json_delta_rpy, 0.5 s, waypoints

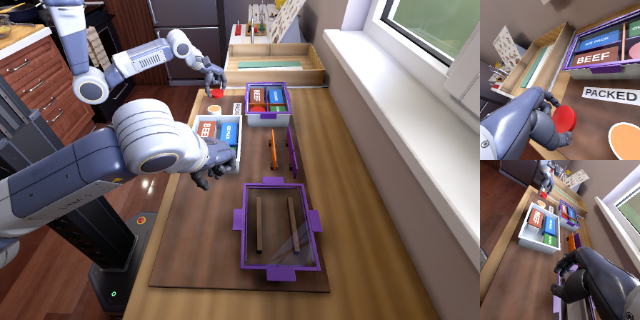R 443 -136 141, 0 0 -100, 39 92 0, 20, tips 15 29 125, 23 64 125, 6 64 125, -10 40 66, -22 39 60. L 392 395 56, 0 0 -100, -71 -71 0, 33, tips 15 -14 124, 15 -80 125, 6 -45 63, -10 -41 56, -22 -41 51. Base. Camera 529 -445 513, -4 70 -71, 100 3 -3

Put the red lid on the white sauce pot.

{"right": {"position": {"x": -0.9, "y": 0.7, "z": 0.1}, "rotation": {"roll": -0.3, "pitch": 0.1, "yaw": -41.4}, "thumb": {"thumb_x": -0.2, "thumb_y": 0.1, "thumb_z": -0.5}, "index": {"index_x": 0.1, "index_y": 0.4, "index_z": 0.1}, "middle": {"middle_x": 0.0, "middle_y": 0.2, "middle_z": 0.1}, "ring": {"ring_x": 0.0, "ring_y": 0.0, "ring_z": 0.3}, "little": {"little_x": 0.2, "little_y": 0.0, "little_z": 0.1}}, "left": {"position": {"x": 1.5, "y": -71.0, "z": 32.0}, "rotation": {"roll": -0.1, "pitch": 0.1, "yaw": -0.1}, "grip": 0.19, "thumb": {"thumb_x": 1.0, "thumb_y": -13.0, "thumb_z": -1.0}, "index": {"index_x": 1.0, "index_y": 13.0, "index_z": -1.9}, "middle": {"middle_x": 0.0, "middle_y": 0.4, "middle_z": 0.5}, "ring": {"ring_x": -0.1, "ring_y": -1.1, "ring_z": -0.6}, "little": {"little_x": 0.2, "little_y": -0.5, "little_z": -0.6}}, "base": {"forward": 0.1, "left": 0.0, "turn_left": 0.0}}
